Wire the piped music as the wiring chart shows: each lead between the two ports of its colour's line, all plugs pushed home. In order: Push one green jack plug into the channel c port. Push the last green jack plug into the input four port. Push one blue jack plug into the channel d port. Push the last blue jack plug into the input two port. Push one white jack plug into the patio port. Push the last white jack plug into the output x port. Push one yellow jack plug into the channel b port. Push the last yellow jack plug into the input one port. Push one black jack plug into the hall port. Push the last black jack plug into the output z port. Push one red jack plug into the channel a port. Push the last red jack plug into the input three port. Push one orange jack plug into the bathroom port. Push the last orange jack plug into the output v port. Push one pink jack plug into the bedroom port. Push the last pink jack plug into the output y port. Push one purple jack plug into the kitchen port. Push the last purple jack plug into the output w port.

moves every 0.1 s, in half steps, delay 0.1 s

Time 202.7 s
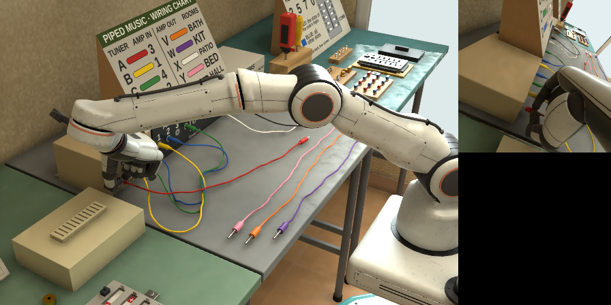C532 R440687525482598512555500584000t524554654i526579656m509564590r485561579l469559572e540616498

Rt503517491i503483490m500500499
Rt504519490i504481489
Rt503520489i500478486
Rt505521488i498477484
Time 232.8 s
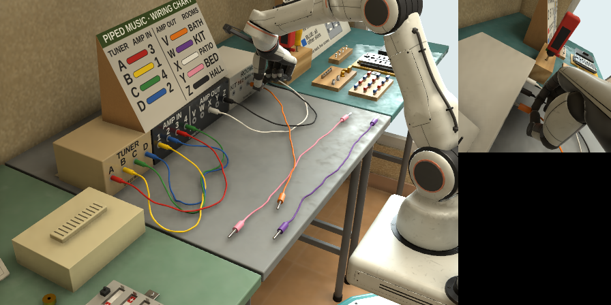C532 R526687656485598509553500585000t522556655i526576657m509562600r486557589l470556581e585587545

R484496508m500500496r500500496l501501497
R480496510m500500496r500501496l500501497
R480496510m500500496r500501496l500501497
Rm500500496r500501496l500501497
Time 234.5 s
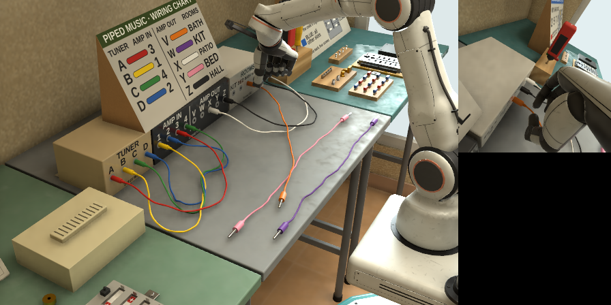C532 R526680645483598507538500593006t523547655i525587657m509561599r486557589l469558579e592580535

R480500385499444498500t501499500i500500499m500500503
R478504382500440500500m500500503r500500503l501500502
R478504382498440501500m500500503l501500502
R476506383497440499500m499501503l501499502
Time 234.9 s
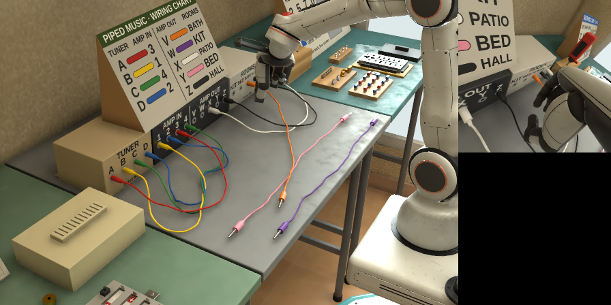C532 R522681623483599502501498600007t524546655i525587657m509561603r486557593l469557582e601575523

R476506386497442499500
R476508390497444502500
R479508398497448502500l500499501
R480508404496452500500
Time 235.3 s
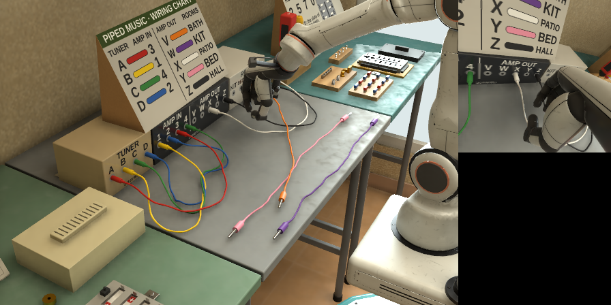C532 R517682599485599495460499592007t524546655i525588657m509561605r486557593l470556584e611573512

R478506405496452500500
R479506407497452502500
R478506405497454502500l501500500
R479506402496454500500
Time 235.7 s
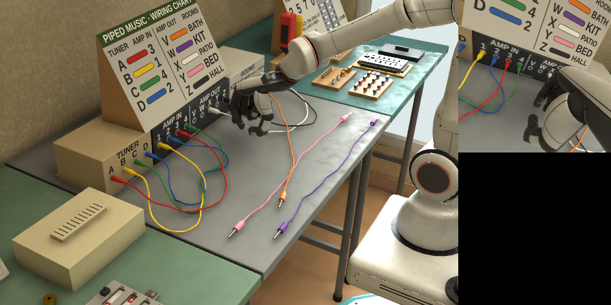C532 R513684576488599490428499570007t524546655i525588657m509561605r486557593l469555584e618573506

R478504401496452500500
R478504405496452500500
R477502411497456502500
R482502422497462502500
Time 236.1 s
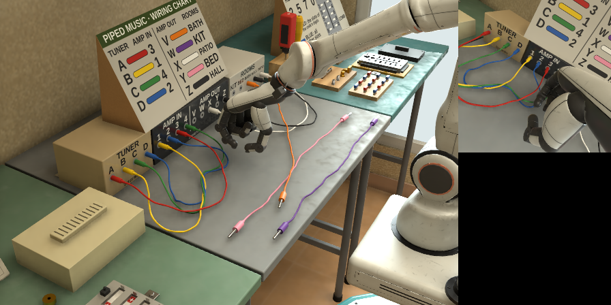C532 R509685558493599487410500544007t524546655i525588657m509561605r486557593l470556584e620573505

R487500437494468501500
R490500450496474500500
R492500468496484500500
R497500483
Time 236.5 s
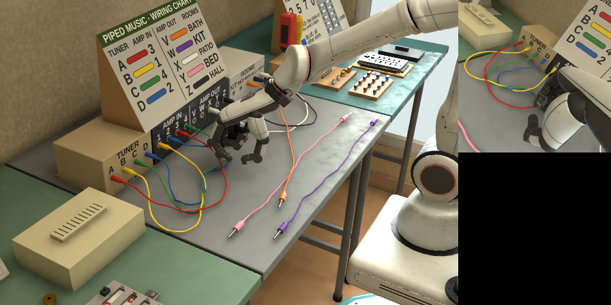C532 R506686545496599485403500523007t524546655i525588657m509561605r486557593l470556584e619573506

hold
R500498500498500501500
hold
hold
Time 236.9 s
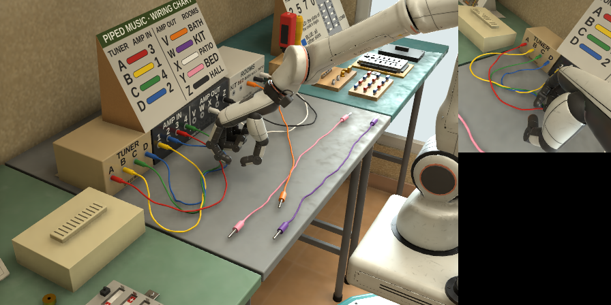C532 R506686544496599484403500523007t524546655i525588657m509561605r486557593l470556584e619573506

B499500500
B490498500
B475495500
B460491500
B451490500
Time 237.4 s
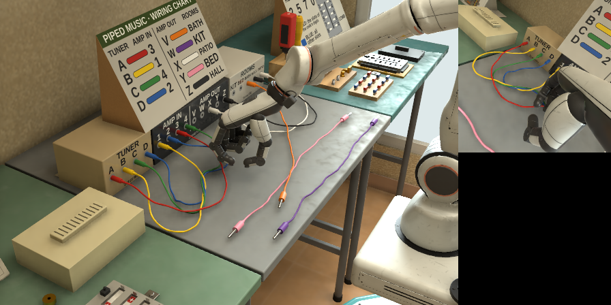C532 R510686542497598483403501523007t524546655i525588657m509561605r486557593l470556584e623573504

B450490500
B455491500
B466493499
B482496499
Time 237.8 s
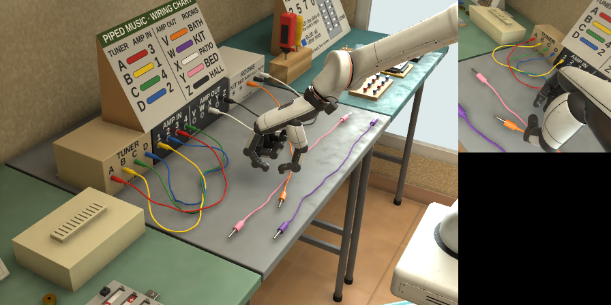C532 R531686535496599483403500523007t524546655i525588657m509561605r486557593l470556584e643573497

hold
hold
hold
hold
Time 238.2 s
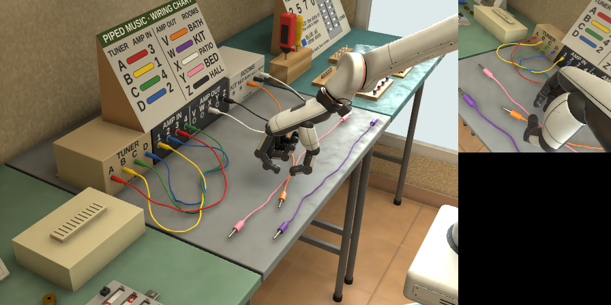C532 R535686534496599483403500523007t524546655i525588657m509561605r486557593l470556584e648573495

R502502499
R500518488500502500500
R498538475
R496548472500502500500
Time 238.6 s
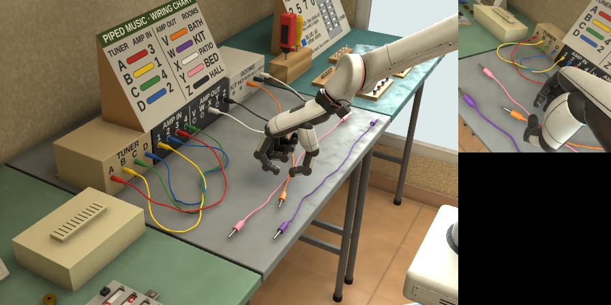C532 R535689532496599483403500524007t524546655i525588657m509561605r486557593l470556584e647573496

R497546476499504503500
R499536487
R502526496
R502514499500500500500
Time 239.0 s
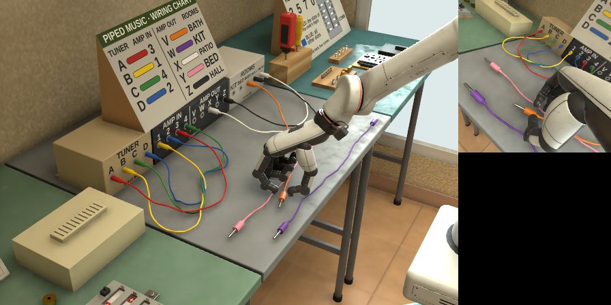C532 R534697528495598483403500526007t524546655i525588657m509561605r486557593l470556584e644573498

hold
hold
Rt500503500i500498501
Rt500505500i500496501
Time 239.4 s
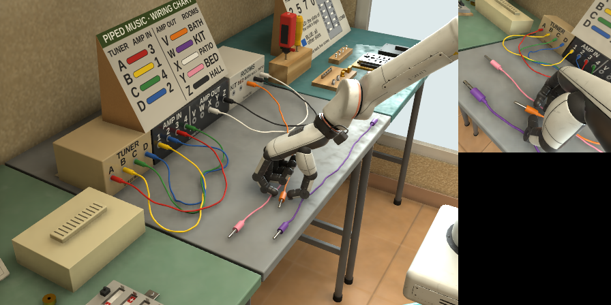C532 R534699528495598483403499526007t524546655i525587656m509561605r486557593l470556584e643573498

hold
Rt500504500i500499500
hold
Rt500503500
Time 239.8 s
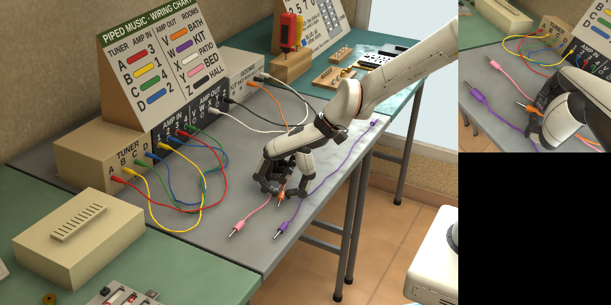C532 R534699528495598483403499526001t524552655i525586657m509561605r486557593l470556584e643573498

Rt500503500
Rt500503500
Rt500499500
Rt500501498i500496499m500500499r500501499l500500499
Rt501505497i501493498m500500496r500500496l500500496
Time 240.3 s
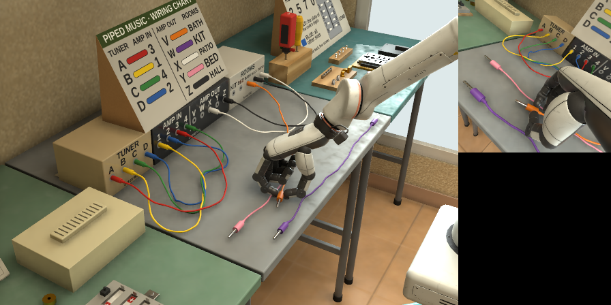C532 R534699528495598483403499526000t524554655i525586657m509562605r486557593l470556584e643573498

Rt501507497i501492497m500500495r500500496l501501496
R503502501t501506497m500500495r500500496l501501496
Rm500500496r500500496l501501497
Rm500500496r500501496l501501497
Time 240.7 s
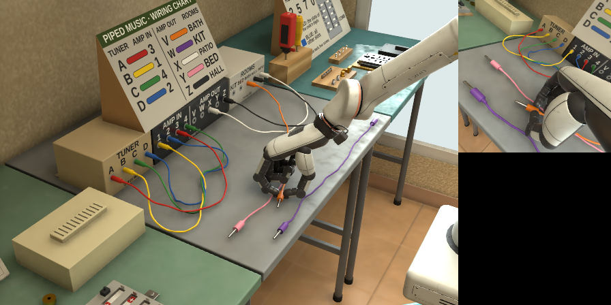C532 R534699528495598483403499526000t525555654i525584656m509562599r486557588l470557579e643573498

Rm500500496r500501496l500501497
Rm500500496r500501496l500501497
R503498501t501507497i502492497m500500496r500501496l500501497
R503484505t501510495i502489495m500501496l500501497
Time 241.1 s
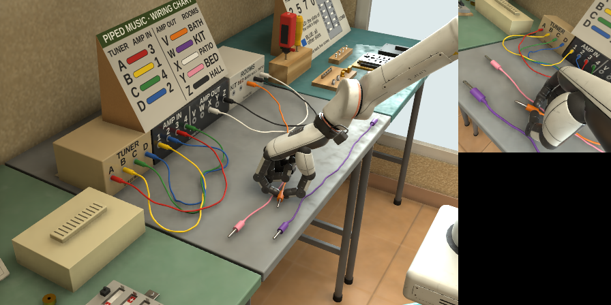C532 R534699528495598483403500526000t525555654i525584656m509562593r486558583l470558575e643573498

R502468511500504500500t501511495r499502498
R495462522499516498500i502489495m500502498r499502498
R491470531498528497500
R487478536498532497500r500502499
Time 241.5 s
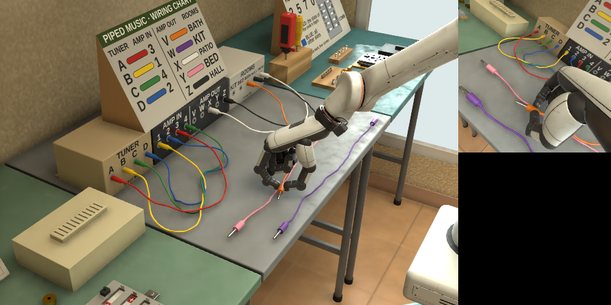C532 R534694530495598483405500531000t524555654i526583656m509563590r486560581l469559573e646573497

R486482535501532497500
R485488533501532497500
R484490531501532497500
R485490533501532497500
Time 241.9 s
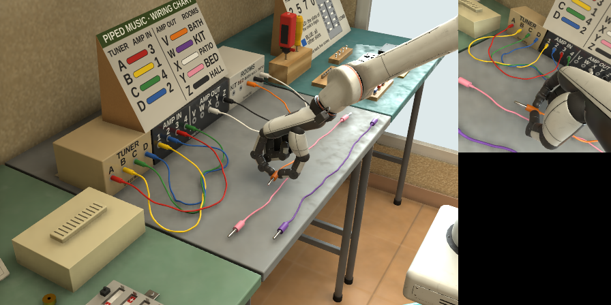C532 R530690538492598483416503555000t524555654i526583656m509564589r486561580l469559573e645573497

R485490533499532498500
R485490533499534498500
R483490537501538497500
R479490546499544498500
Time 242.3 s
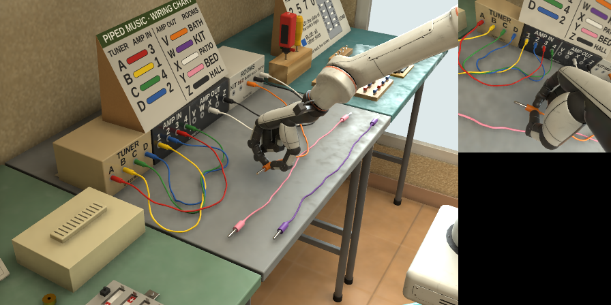C532 R527688545490598484433505574000t524555654i526583656m509564589r486561580l469559573e641573499

R476490553498552497500
R476490555498558497500
R471490556498560497500
R471490556497558499500
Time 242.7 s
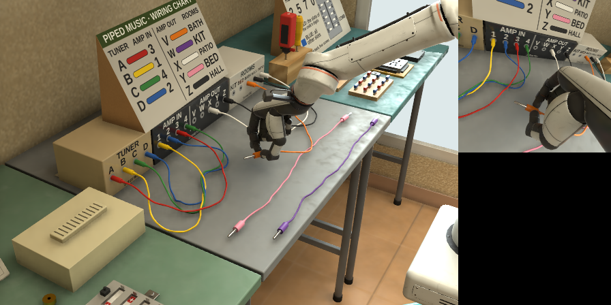C532 R522686555486598485462509592000t524555654i526583656m509564589r486561580l469559573e633573502

R471490556497558499500
R473488555497560499500
R473488555497558499500
R476490548497552499500
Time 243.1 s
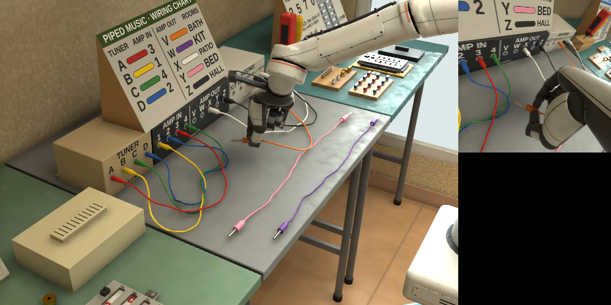C532 R515684567481598489505512599000t524555654i526583656m509564589r486561580l469559573e619577507

R477490545496550500500
R479492539496542500500
R482496535498534501500
R482504528500524500500
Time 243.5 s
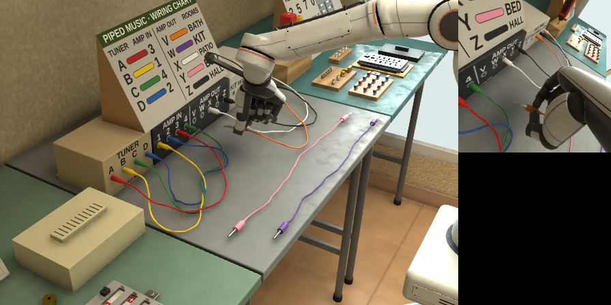C532 R510682577478597493540515590000t524555654i526583656m509564589r486561580l469559573e606583513

R481508522500516500500
R487506513
hold
R503498501
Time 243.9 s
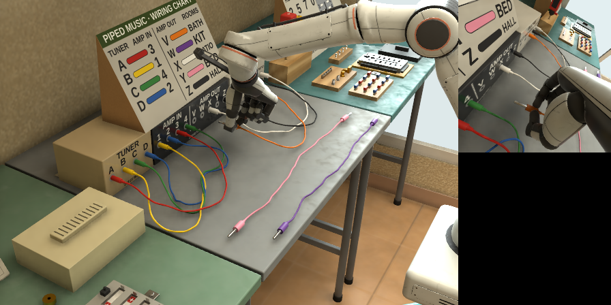C532 R505683582478597496552515584000t524555654i526583656m509564589r486561580l469559573e599587516

hold
R499500503
R481506512501504502500
R463514521499508503500
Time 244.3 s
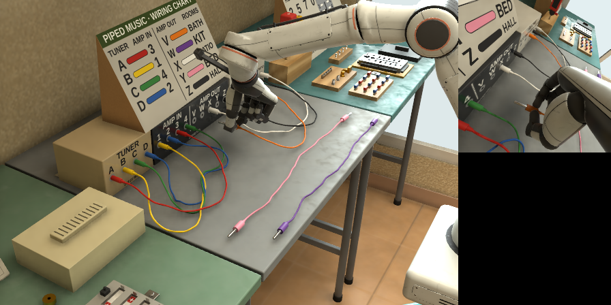C532 R505683583477597496552515584000t524555654i526583656m509564589r486561580l469559573e598589517

R450520526498510501500
R449518527500508500500
R455512526501504502500
R462504522501502502500
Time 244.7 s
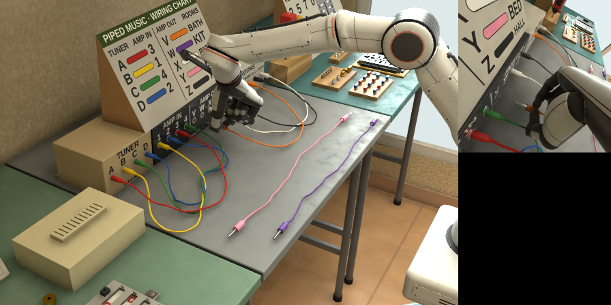C532 R496687588477597497557516581000t524555654i526583656m509564589r486561580l469559573e589596521

R473498517
R483498511
R489498509
R491498508
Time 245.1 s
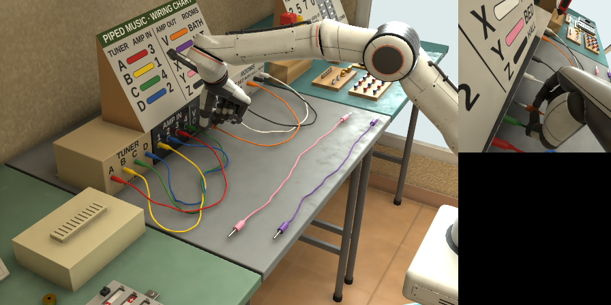C532 R489688592477597498557515580000t524555654i526583656m509564589r486561580l469559573e582604524

hold
hold
R502498499
hold
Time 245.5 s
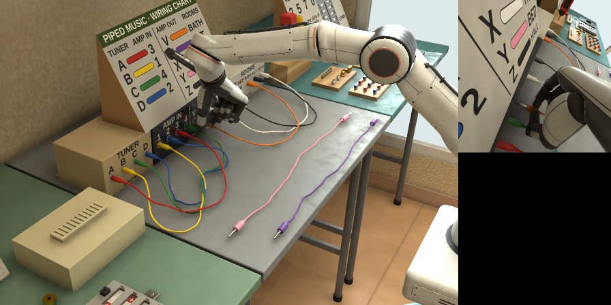C532 R487688593476597498557516580000t524555654i526583656m509564589r486561580l469559573e582605524

R500498500t503514493i502487493
R498498504t504521489i503481489
R493496507t504521488i504480488
R491496508t504522488
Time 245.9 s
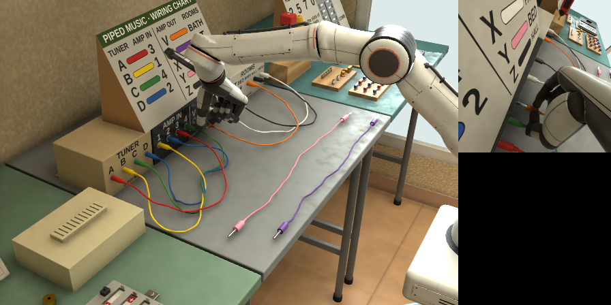C532 R487688593476597498557516581000t524556654i526583656m509564589r486561580l469559573e581606524

R493494507
R494496506i504479488
R494496506
hold
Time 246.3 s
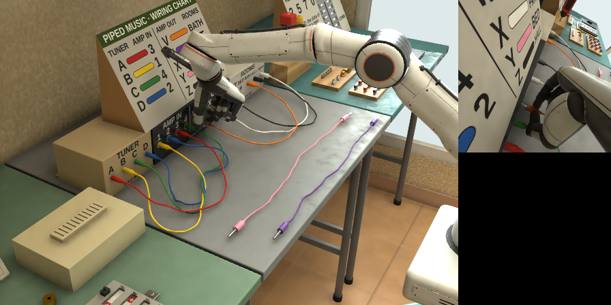C532 R485687594477597498557516580000t525556654i528583656m509564589r486561580l469559573e579608525

hold
hold
R500496500t501511494i499488494
Rt499500500i500499500
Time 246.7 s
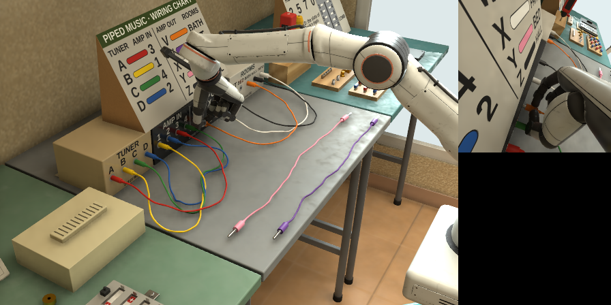C532 R485688594477597498558516580000t526556654i530583656m509564589r486561580l469559573e579608525

R502496499t500499500i500501500
R503496498t500499500i501502500
R505498497t500498499
R507498496i500502500
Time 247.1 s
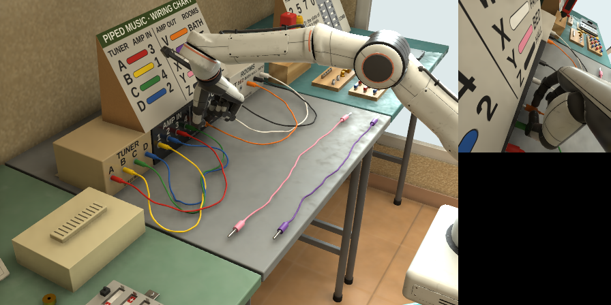C532 R485687594476597498557516580000t525554655i530585657m509564589r486561580l469559573e579608525

R511498495t500498500
R516498495m500500501r500500501l500500501
R517498494503498498500t500496501i498499500m500499507r500500504l501498505
R516498495508496495500t499502500i495497500m500498516r500496514l501496512
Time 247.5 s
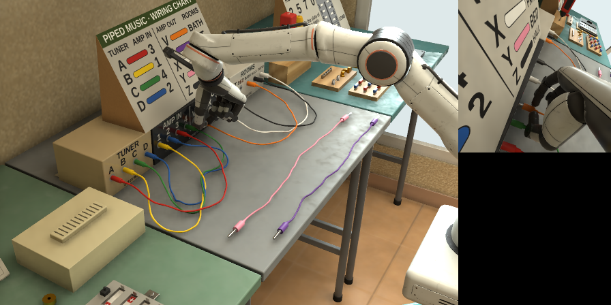C532 R487687593476597498557515581002t525552655i530587657m509564590r486561581l469559573e582605524

R513500494516492488500t499505500i496495500l501497510
R510500494521490485500t500505500i499495500
R506498494514492489500t500503500i501495500
R503498498t500503500i501494500
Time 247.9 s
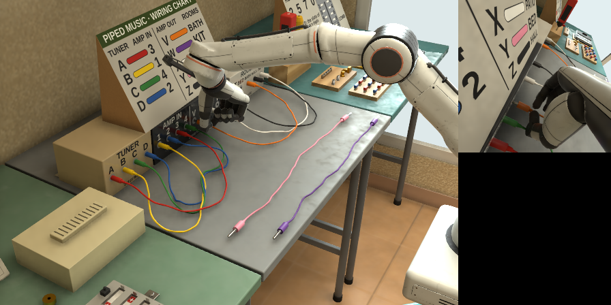C532 R490688592484598508552501585000t525556655i526582657m509562605r486557594l470555584e582603520

Rt500503500i500495500
R503498501t500499500i500498500
Rt500502498i500497498m500500499r500500499l500500499
R499494503t501504498i501495497m500500496r500500496l501501497
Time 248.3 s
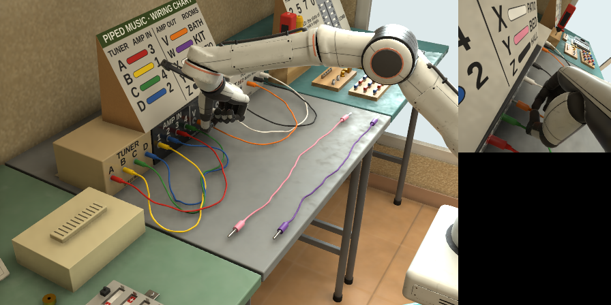C532 R490688592485599509552500585000t524557655i526577657m509562605r486557594l470555585e581603520

R494494506m500500495r500500496l501501496
R491494508m500500495r500500496l501501496
R489496509501500502500m500500495r500500496l501501496
R488496510t502506497i501495498m500500496r500500496
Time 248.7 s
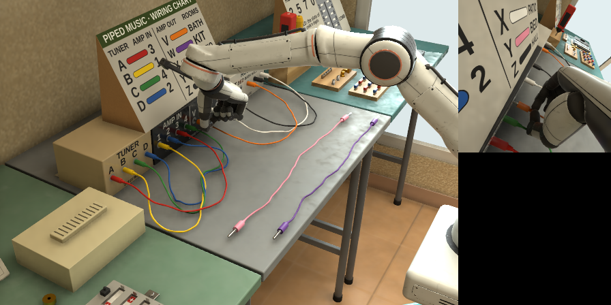C532 R488687593485599509552500585000t523557655i526577657m509562599r486557589l470556580e580605521

R486498508i501494497m500500496r500501496l500501497
R485496510t502507496i501493496m500500496r500501496l500501497
R482496513t502508496i501492496m500500496r500501496l500501497
R486496511m500500496r499501496l500501497
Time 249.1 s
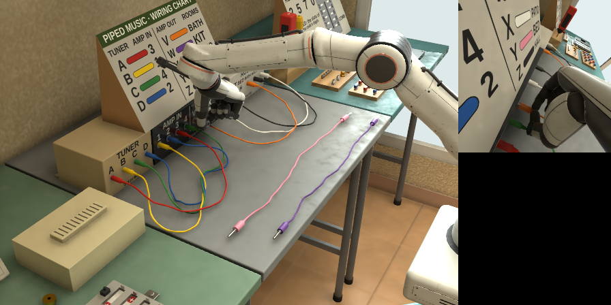C532 R487687594485598509552500585000t523557655i526577657m509562594r486558584l470558576e579607522

R491496508m500501497r499501497
Rm500502498r499502498l500501498
hold
hold
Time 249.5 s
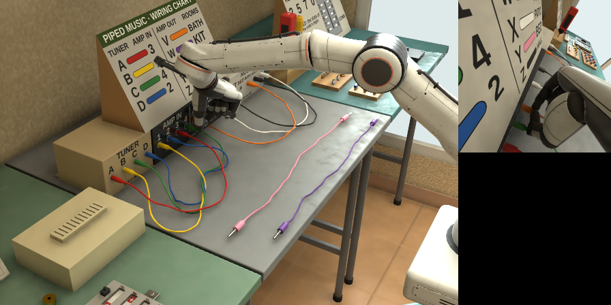C532 R485687595485598509553500585000t523557655i526577657m509564590r485560580l469559572e578609522

R498496504t501504498i501496498
R501496502t500499500i500499500m500499500r500499500l500500501
R504496500i500501500
R508494497t500498500i500502500
R519478493500502500500t500497500i500503500
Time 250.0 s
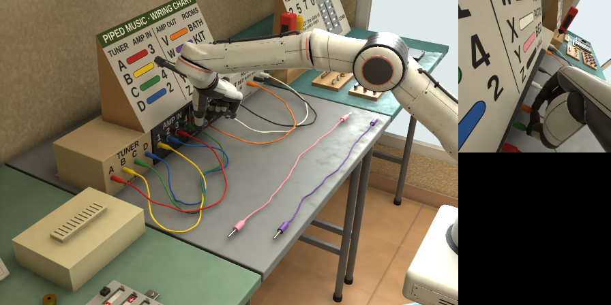C532 R486687595485598509552500585000t523556655i526577657m509563590r486559580l468559573e578608522

R534464490500506500500t500495500i499505500m500500503r500499503l501498503
R562466501500522500500t501491500i499508500m500499508r501497504l501499504
R591482516499540498500m500499508r500499508l501498507
R608498529497552499500m499500506r500499505l500499505
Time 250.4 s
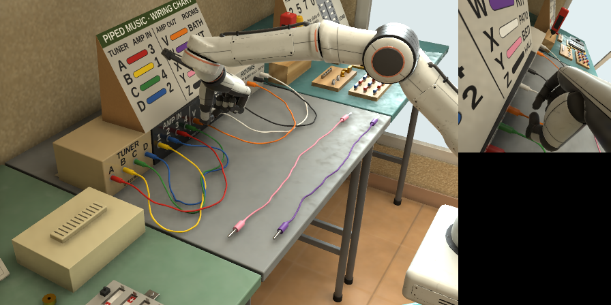C532 R496681595485598511562500579004t523548655i525585657m509562595r486557584l469558576e584601521

R617506533497558499500m499502505r500499504l500500504
R618510534499560498500m500501505r500500503l500500502
R617510533498560497500m500500503r500500503l501500502
R618510534498560497500m500500503r500500503
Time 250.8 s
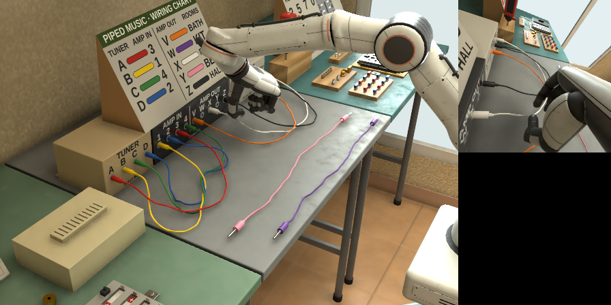C532 R517681601489598515586502551008t524546655i525587657m509563602r486556590l469557581e589598525

R618510534498560497500m500500502r500500503l501499501
R617510535498560497500m500500502r500501502l500499501
R617510535498560497500m500499502l500499501
R617510535498560497500l501499501
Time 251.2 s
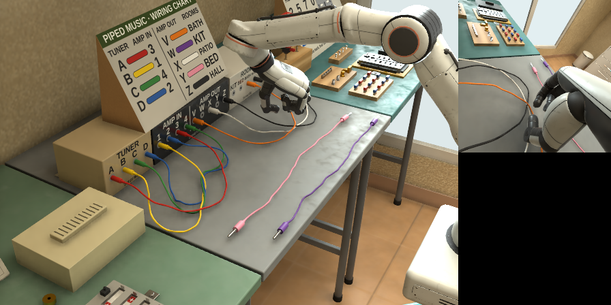C532 R542683609497598518600502510008t524546655i525587657m509562604r486556593l470556583e594597532

R614510535499558498500
R605510531499554498500
R596510529498550497500
R581510525498542497500
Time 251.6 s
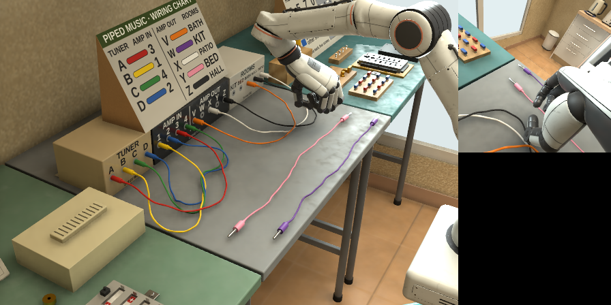C532 R569686617505598517593501463007t524546655i525587657m509562606r486557594l470555584e603598542

R569510520499534498500
R549514514500526500500
R531520509500516500500
R515514505
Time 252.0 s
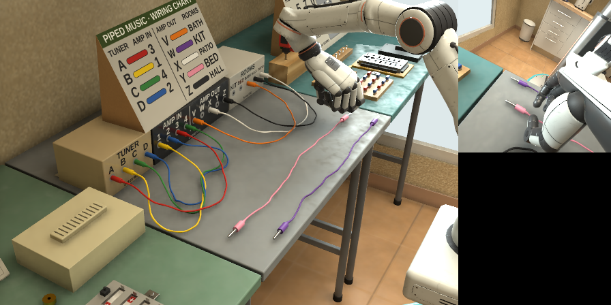C532 R582689621509599514582501443007t524546655i525587657m509561606r486557594l470555584e606599548

R507504500499502498500
hold
hold
R508512502502502499500
